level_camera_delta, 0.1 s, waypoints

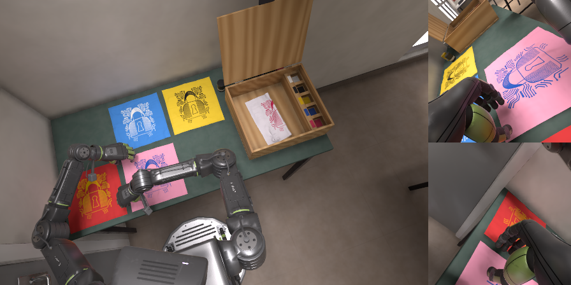R -370 1136 134, 2 100 2, -94 3 -34, 36, tips 15 21 125, 21 72 125, 4 73 125, -13 74 122, -28 76 110. L -425 1138 306, -1 100 -1, -95 -1 -31, 37, tips 15 -21 124, 21 -73 126, 4 -73 126, -13 -73 122, -27 -75 109. Base. Camera 1194, -3 95 32, 100 3 0

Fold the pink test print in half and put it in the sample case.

R498503499500500500500t500500500i500500500m500500500r500500500l500500500 L499504500500500500501t500500500i500500500m500500500r500500500l500500500 B500501500
